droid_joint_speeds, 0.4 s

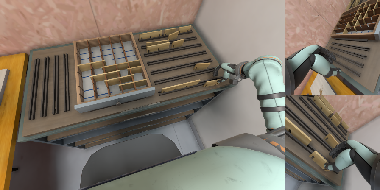R joints -12 42 28 117 76 -89 26, 355 -484 91, -2 0 -100, 100 -7 -2, 25, tips 13 21 105, 18 58 105, 4 59 105. L joints 34 119 -45 123 119 -29 0, 403 390 228, 0 0 -100, -90 43 0, 25, tips 13 -20 104, 18 -58 105, 3 -58 105. Torso joints 243. Base. Camera 122 -19 588, 42 -15 -89, -27 -96 3

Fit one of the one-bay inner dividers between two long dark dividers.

[0.00, 0.00, -0.01, 0.01, -0.01, 0.00, 0.01, 0.69, 0.000, 0.000, 0.000, 0.000, 0.000, 0.000, 0.000, 0.000, 0.000, 0.00, 0.00, 0.00, 0.00, 0.00, 0.00, 0.00, 0.68, 0.000, 0.000, 0.000, 0.000, 0.000, 0.000, 0.000, 0.000, 0.000, 0.000, 0.000, 0.000, 0.000]
